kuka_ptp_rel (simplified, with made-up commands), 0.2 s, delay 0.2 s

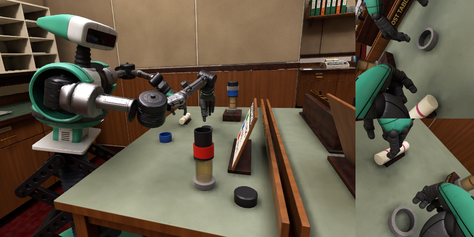R joints 88 13 -65 68 86 -72 -30, 595 64 885, -1 -1 -100, 20 98 -2, 75, tips 15 1 125, 21 92 126, 4 91 125, -13 93 122, -28 94 108. L joints 118 70 -109 134 52 -66 43, 486 209 873, 12 28 -95, -91 41 1, 30, tips 15 -16 124, 15 -77 126, 6 -44 74, -10 -40 66, -21 -39 60. Torso joints 169. Base. Camera 383 -944 1171, 8 96 -27, 99 -10 -6

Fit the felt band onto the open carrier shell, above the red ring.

R: PTP_REL {A1 0.11, A2 -1.03, A3 -0.11, A4 -1.25, A5 -0.17, A6 0.23, A7 -0.25}
R: GRIP(75.7)
L: PTP_REL {A1 -0.02, A2 0.10, A3 -0.02, A4 -0.03, A5 0.01, A6 0.10, A7 -0.09}
L: GRIP(30.7)
